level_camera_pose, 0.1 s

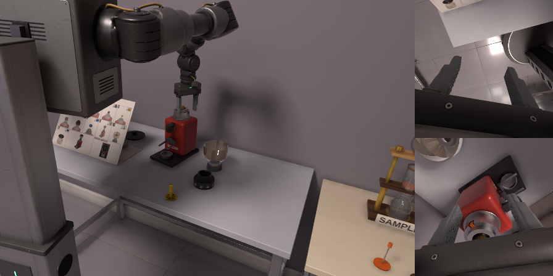R -63 438 1245, 0 100 1, -81 1 -59, 70. L -663 357 1191, 0 100 0, 60 0 -80, 66. Base. Camera 703, 3 42 91, 100 -6 0
R484609561500600501419501441070 L334589548500600500560500420066 B500500500

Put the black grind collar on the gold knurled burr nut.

R489612549500600500445500417070
